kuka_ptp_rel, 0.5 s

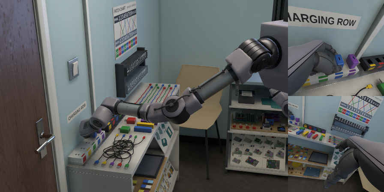R joints 10 -3 122 33 -88 -11, 498 -127 153, 8 40 -91, 86 44 26, 96, tips 15 -12 123, 26 105 124, 5 106 125, -16 106 122, -40 102 103. L joints 27 46 51 71 -43 19, 586 641 80, 45 -51 -73, -72 -70 5, 9, tips 19 -38 125, 24 -88 125, 5 -34 76, -11 -33 67, -26 -32 61. Torso joints 457. Base. Camera -812 1231 785, 80 -50 -34, -54 -84 -3

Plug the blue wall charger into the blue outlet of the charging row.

L: PTP_REL {A1 0.04, A2 -0.01, A3 -0.05, A4 0.00, A5 -0.01, A6 -0.03}
L: GRIP(20.2)
L: SET_thumb({thumb_x 4.2, thumb_y 38.1, thumb_z 10.0})
L: SET_index({index_x 3.0, index_y -36.5, index_z 1.9})
